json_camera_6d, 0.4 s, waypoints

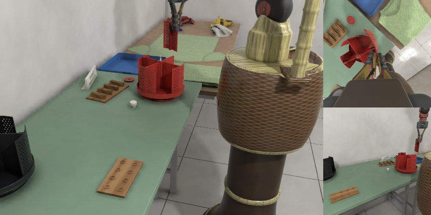R 73 -394 1601, -2 89 46, 88 -20 42, 3. Base. Camera 699, 1 -89 -46
{"arm": {"position": [0.073, -0.394, 1.601], "rotation": [-0.469, -0.419, 0.778, 0.883, -0.202, 0.423], "gripper": 0.003}, "base": [0.000, 0.000, 0.000]}

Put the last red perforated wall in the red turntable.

{"arm": {"position": [0.090, -0.375, 1.568], "rotation": [-0.588, -0.373, 0.717, 0.809, -0.265, 0.526], "gripper": 0.000}, "base": [0.000, 0.000, 0.000]}
